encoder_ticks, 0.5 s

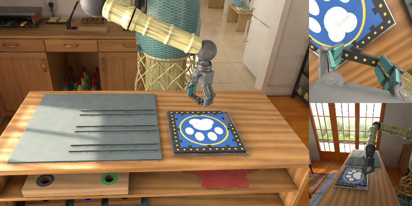R joints 103 13 68 107 -82 -69 -40, 611 143 82, -1 -1 -100, -77 -64 1, 94. Torso joints 683. Base. Camera 1680 -42 725, -85 -2 -53, -3 100 2
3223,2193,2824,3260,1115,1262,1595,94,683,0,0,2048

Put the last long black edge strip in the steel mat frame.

3202,2080,2830,3116,1145,1265,1815,85,683,0,0,2048
